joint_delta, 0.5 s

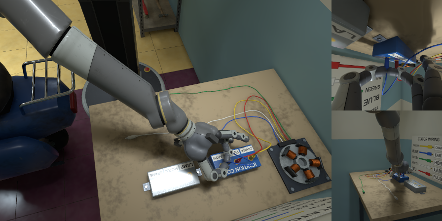R joints 12 87 50 88 -23 -13 -138, 688 429 65, 41 73 -55, -88 47 -2, 0, tips 0 -13 157, 30 96 176, 0 9 159, -30 95 176. Torso joints 882. Camera 824 208 674, -47 6 -88, 5 100 4

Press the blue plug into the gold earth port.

R501492496508504499504501t500514490i500507496m500477483r500507496
